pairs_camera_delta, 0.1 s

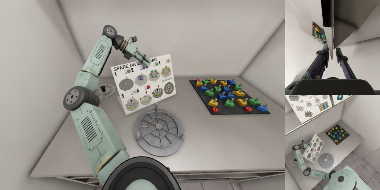R 23 -208 602, 80 42 42, -40 -14 91, 20. Base. Camera 508, 0 -73 -68

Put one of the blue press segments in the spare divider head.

position x=-1 y=-1 z=-1 rotation rx=-0.1 ry=+0.0 rz=+0.0 grip=+10
